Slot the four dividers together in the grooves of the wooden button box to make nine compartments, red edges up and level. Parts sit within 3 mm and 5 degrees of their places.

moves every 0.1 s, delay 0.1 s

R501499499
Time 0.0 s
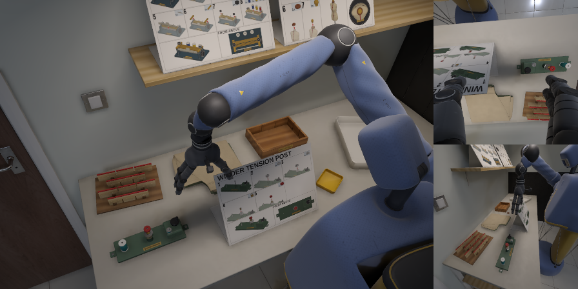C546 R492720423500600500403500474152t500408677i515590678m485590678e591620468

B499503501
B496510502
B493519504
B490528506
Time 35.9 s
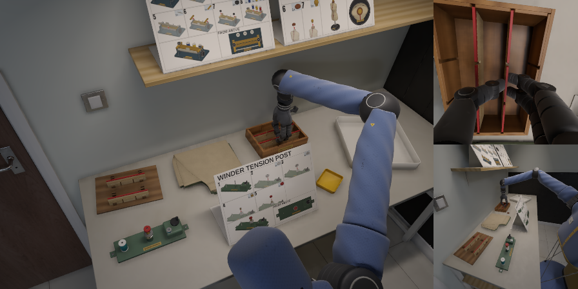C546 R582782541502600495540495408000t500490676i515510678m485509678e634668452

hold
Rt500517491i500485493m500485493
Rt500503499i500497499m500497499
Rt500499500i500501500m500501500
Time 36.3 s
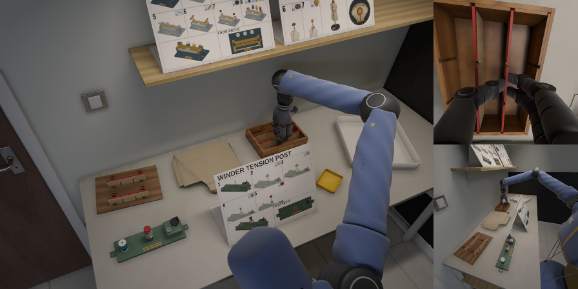C546 R582782541502600495540495408000t500489676i515510678m485509678e634668452

Rt500498500i500503500m500503500
Rt500497500i500503500m500503500
Rt500494500i500506500m500507500
Rt500493500i500506500
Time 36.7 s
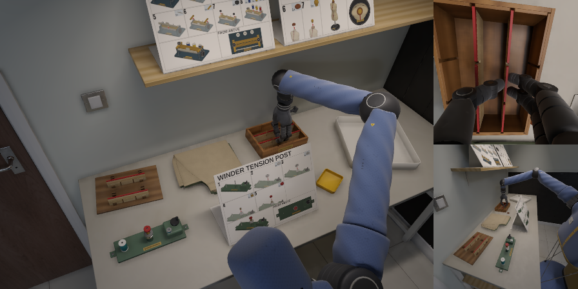C546 R582782541502600495540495408004t500486676i515513678m485513678e634668452

Rt500495500
hold
hold
R500495499
R500487499
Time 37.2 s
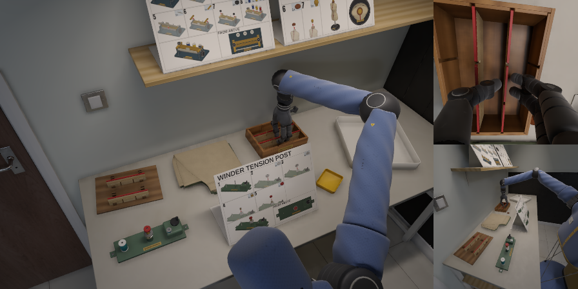C546 R582782541502600495540495408016t500480676i515518678m485518678e634668452

R495480496
R484477491
R472479485
R461486481500501500500
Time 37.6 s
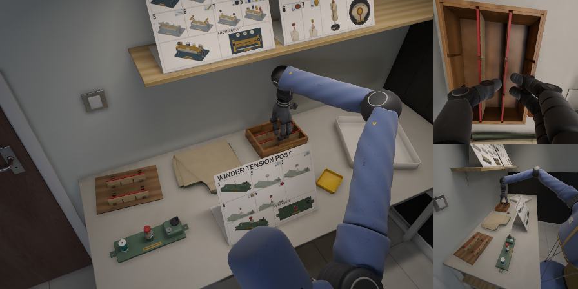C546 R579776539502600495540495408016t500480676i515518678m485518678e633665451

R454493478e482496504
R452497476e480497505
R452498476e481499505
R453499476500501501500e480501506
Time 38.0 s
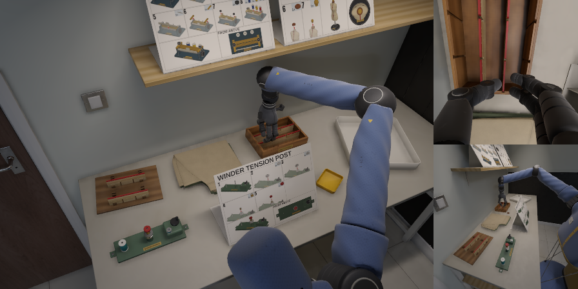C546 R560772531502600496539495408016t500480676i515518678m485518678e627661451

R454498476
R453498476500501501500
R453498476500502500500
R453498476e474500505
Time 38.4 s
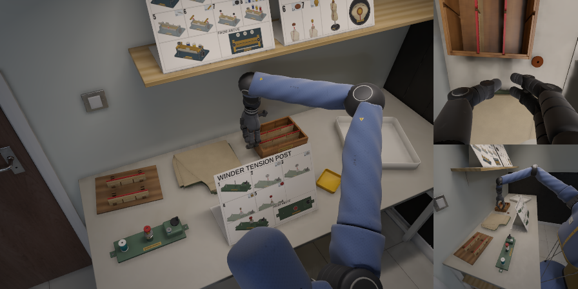C546 R539772521502600496538496408016t500480676i515518678m485518678e618661453

R453498475501501501500e474500505
R453498476501501501500e474502505
R454499476500501501500e471503505
R454499476500501501500e470502504
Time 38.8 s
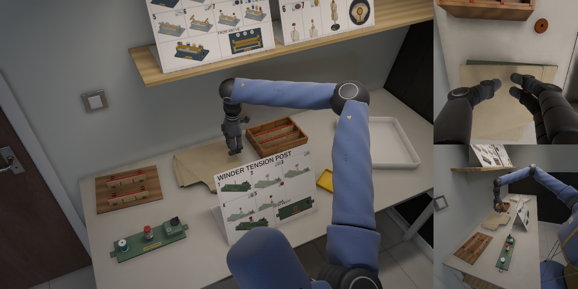C546 R519772511502600497536497407016t500480676i515518678m485518678e607660455

R453498475500501501500
R453498475501502500500
R454499475
R454499475500501501500e466503501
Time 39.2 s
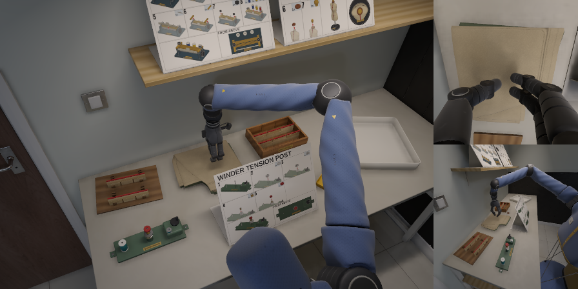C546 R498772501501600498534497406016t500480676i515518678m485518678e593659456

R454498475500501501500e465503500
R454498475501501501500e464503499
R453499475501501501500e463504498
R454499475e462505497
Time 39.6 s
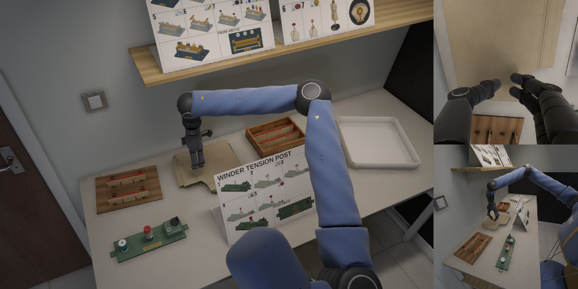C546 R477772491501600498532498405016t500480676i515518678m485518678e577659456

R454498474500501501500e460499493
R454498474500502501500e457492487
R454498473501502500500e457495486
R454499473e458502488
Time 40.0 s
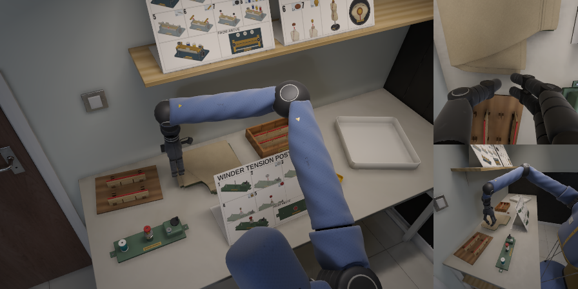C546 R457772480501600499530498405016t500480676i515518678m485518678e559657452

R455499474501501501500e461506490
R455499474e461507489
R455499474e459508487
R454499473e458509485
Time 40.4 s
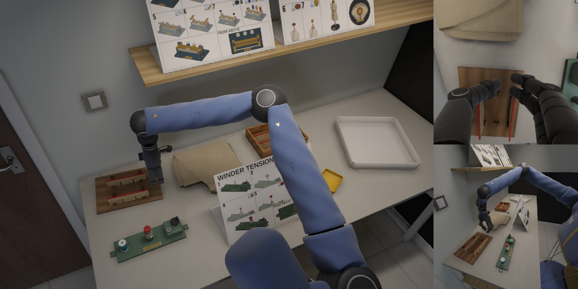C546 R437772469501600500528500404016t500480676i515518678m485518678e541658446

R455500474e459510484
R460501476e462509483
R467501480
R476501486500501501500
